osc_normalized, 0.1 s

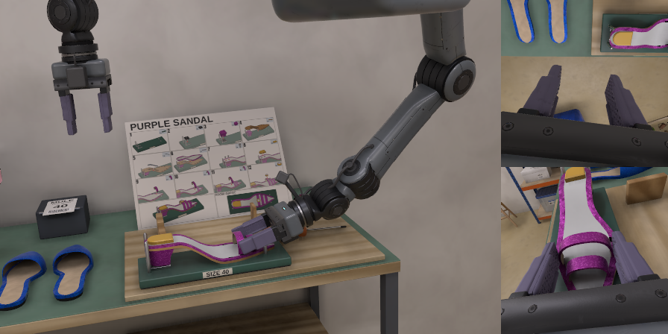R 355 -53 61, 54 79 -29, 82 -57 -2, 66. L 509 175 335, 1 -1 -100, -71 -71 0, 56. Base. Camera -415 716 504, 67 -70 -25, -74 -67 -7

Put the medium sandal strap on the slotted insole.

[0.000, 0.000, 0.000, 0.000, 0.000, 0.000, -0.65, 0.000, 0.000, 0.000, 0.000, 0.000, 0.000, -0.19, 0.000, 0.000, 0.000]
